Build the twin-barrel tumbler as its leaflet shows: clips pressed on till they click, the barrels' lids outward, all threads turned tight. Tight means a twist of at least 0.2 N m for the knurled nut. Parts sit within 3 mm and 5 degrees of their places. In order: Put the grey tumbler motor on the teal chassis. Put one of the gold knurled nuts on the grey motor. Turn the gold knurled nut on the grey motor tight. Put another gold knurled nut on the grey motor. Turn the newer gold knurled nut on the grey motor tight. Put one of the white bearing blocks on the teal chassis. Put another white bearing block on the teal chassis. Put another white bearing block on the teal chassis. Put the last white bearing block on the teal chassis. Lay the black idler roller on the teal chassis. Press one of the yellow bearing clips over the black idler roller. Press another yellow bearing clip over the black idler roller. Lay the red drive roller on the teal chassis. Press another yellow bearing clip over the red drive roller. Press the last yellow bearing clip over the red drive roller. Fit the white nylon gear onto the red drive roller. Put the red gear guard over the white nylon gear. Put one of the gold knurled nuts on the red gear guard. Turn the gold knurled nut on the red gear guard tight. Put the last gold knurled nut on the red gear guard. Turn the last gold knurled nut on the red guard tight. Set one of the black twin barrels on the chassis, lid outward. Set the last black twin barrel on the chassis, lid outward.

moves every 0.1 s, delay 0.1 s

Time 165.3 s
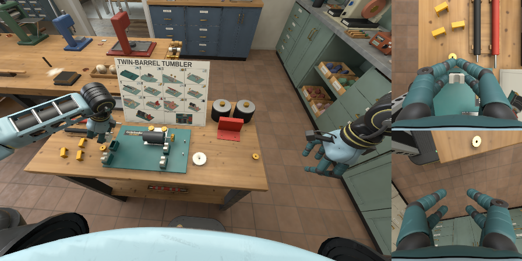C554 R591602295500600500528500596035t519474631i519526631m481526631r481474631e629550228 L405619331453588504507499600000t518506630i519492630m481478631r481522631e381563271

L500502498
hold
L500500499i500503498
hold
hold
Li500503499
hold
hold
hold
hold
hold
hold
hold
Li500504499
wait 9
L497503498502500493500
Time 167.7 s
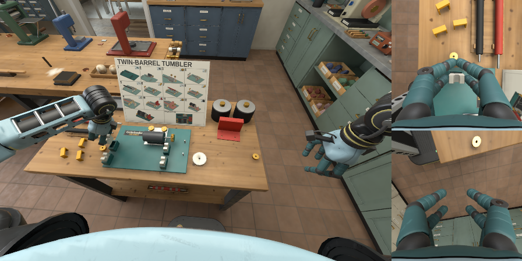C554 R591602295500600500528500596035t519474631i519526631m481526631r481474631e629550228 L405620330453588503507500600000t518506630i519492631m481478631r481522631e381563271

L494507497505499486500
L492510496508499480500
L492510495509499479500
L494508496507499485500
L496507497
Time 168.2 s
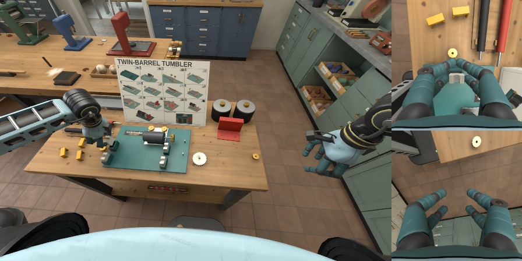C554 R591602295500600500528500596035t519474631i519526631m481526631r481474631e629550228 L404624329472596510505491599000t518506630i519492631m481478631r481522631e377559262

L499506499
L499506499
L499504498
L498502497
L499501497499500502500
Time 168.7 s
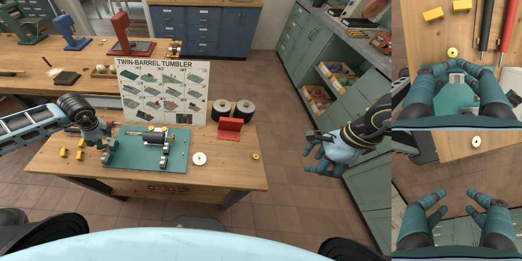C554 R591602295500600500528500596035t519474631i519526631m481526631r481474631e629550228 L403626329476596512504489599000t518506630i519492631m481478631r481522631e376557259

L501501498497501506500
L504501500496501510500
L506501502494501514500
L507502503494501516500
L507504503493501517500
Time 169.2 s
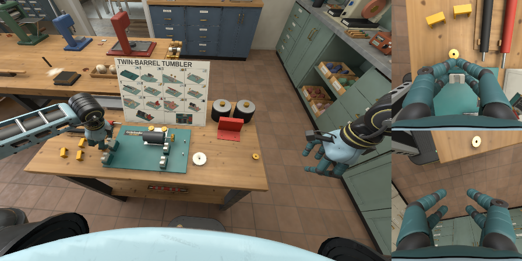C554 R591602295500600500528500596035t519474631i519526631m481526631r481474631e629550228 L404627329465594507506494600000t518506630i519492631m481478631r481523631e378560263

L506506501
L504508500498500507500i500503498
L502507499
L500504499
hold
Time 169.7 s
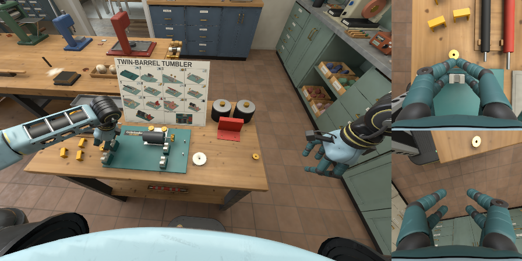C554 R591602295500600500528500596035t519474631i519526631m481526631r481474631e629550228 L405629329453588503507500600000t518505630i519492630m481478631r481523631e382566271

hold
hold
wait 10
Lt500502500i500499500m500504499r500495499
Lt500512501i500490501m500500499r500499500
Lt500520501i500482501m500497500r500503500
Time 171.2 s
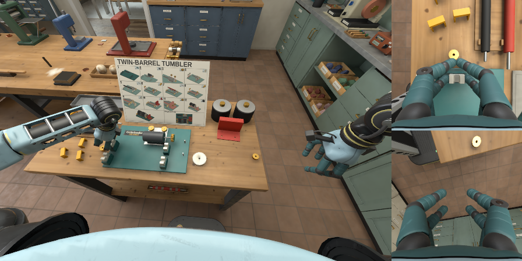C554 R591602295500600500528500596035t519474631i519526631m481526631r481474631e629550228 L405630330453588503507500600000t518507631i519491630m481478631r481523631e382566271

Lt500519500i500482501m500496500
Lt500511500i500488500r500504500
Lr500502500
hold
L500499499
L500493499t500499500i500501500
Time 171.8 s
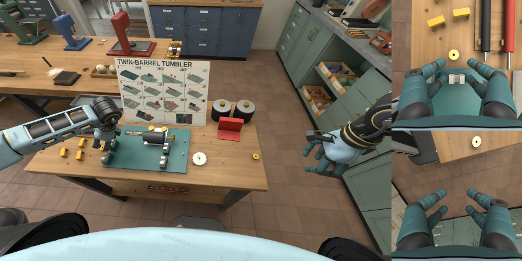C554 R591602295500600500528500596035t519474631i519526631m481526631r481474631e629550228 L405630330453588503507500600037t518527631i519473631m481474631r481526631e382566271

L500484499
L500477499
L500475499
L499481499
L499489499
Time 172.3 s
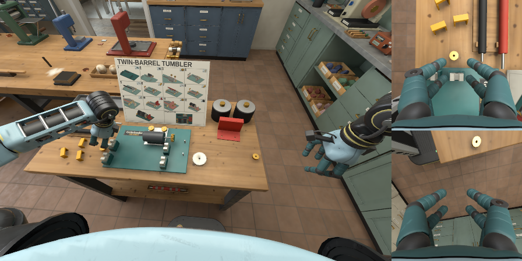C554 R591602295500600500528500596035t519474631i519526631m481526631r481474631e629550228 L405624330453588503507500600036t518526631i519474631m481474631r481526631e381564270

hold
hold
hold
L495495502500500497500
L488492506499500494500m500501500r500499500
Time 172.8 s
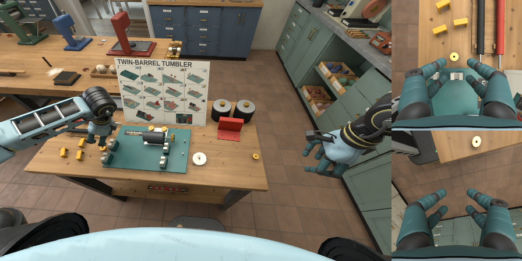C554 R591602295500600500528500596035t519474631i519526631m481526631r481474631e629550228 L405621330453588503507500600036t518526631i519474631m481474631r481526631e381564270

L474489514499500489500
L462491520499500486500t500498500i500502500r500498500
L451494527499500483500t500499500i500501500r500499500
L445498530499500482500t500499500m500501500r500498500
L442501532500500480500r500499500
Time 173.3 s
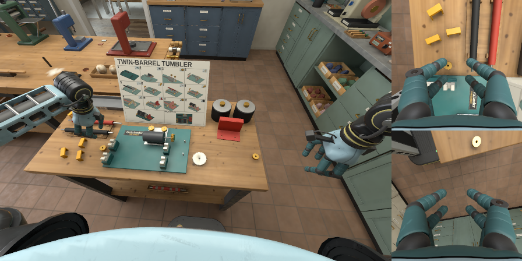C554 R591602295500600500528500596035t519474631i519526631m481526631r481474631e629550228 L392618337470595501507501600033t518525631i519475631m481475631r481525631e379560267

L442505531500500480500i500501500
L447513528500500482500
L455521524501500485500
L470525516501500490500e514508523
L484523508501500495500
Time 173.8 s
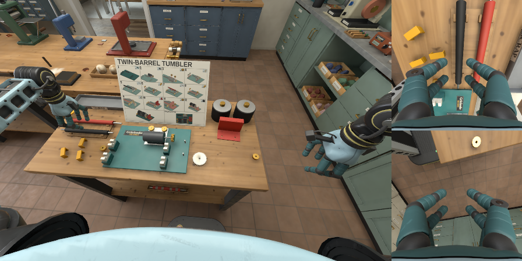C554 R591602295500600500528500596035t519474631i519526631m481526631r481474631e629550228 L371623350497600499506501600033t518524631i519476631m481475631r481524631e383562273

L494515502
hold
hold
hold
hold
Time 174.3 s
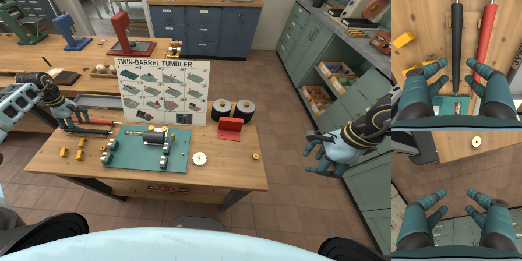C554 R591602295500600500528500596035t519474631i519526631m481526631r481474631e629550228 L368628351500600500507500600033t518524631i519476631m481475631r481524631e385564277

hold
hold
L500499499
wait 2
L500507498
L499514498500501500500
L499522498
L499524498
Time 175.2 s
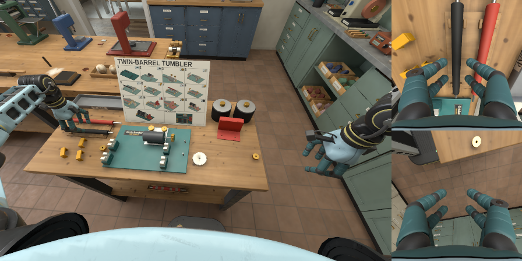C554 R591602295500600500528500596035t519474631i519526631m481526631r481474631e629550228 L368631351500600500507500600033t518524631i519476631m481475631r481524631e385564277

L500524498
L501521498
L500513499
L501506499
hold
